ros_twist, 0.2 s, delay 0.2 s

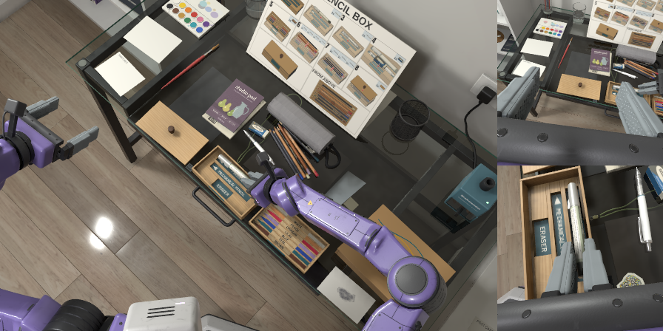R 552 52 801, 30 59 -75, 89 -46 -1, 13. L 439 387 1150, 82 -23 -52, -31 -95 -7, 94. Base. Camera 98 -81 2058, 36 11 -93, 31 -95 1

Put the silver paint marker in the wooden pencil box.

right_twist: {linear: {x: 0.000, y: 0.000, z: 0.000}, angular: {x: 0.01, y: -0.02, z: 0.02}}
right_gripper: {position: 0.028}
left_twist: {linear: {x: 0.000, y: 0.000, z: 0.000}, angular: {x: 0.00, y: 0.00, z: 0.00}}
left_gripper: {position: 0.094}
cmd_vel: {linear: {x: 0.000, y: 0.000}, angular: {z: 0.00}}
